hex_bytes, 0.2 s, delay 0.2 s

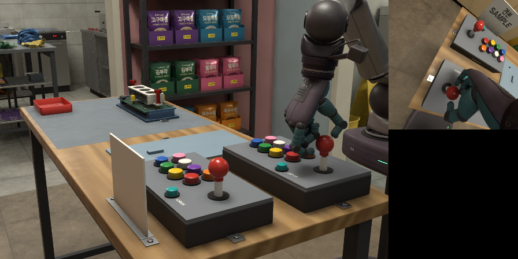R 250 272 818, 48 86 16, -82 50 -27, 28, tips 16 17 107, 16 76 107, 6 44 74, -10 40 66, -21 39 59. Camera 363, 0 28 96, 100 1 0

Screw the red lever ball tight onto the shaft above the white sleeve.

7F28107F280C52D338B5E8008008008008008007F37FC80C800800800800800800
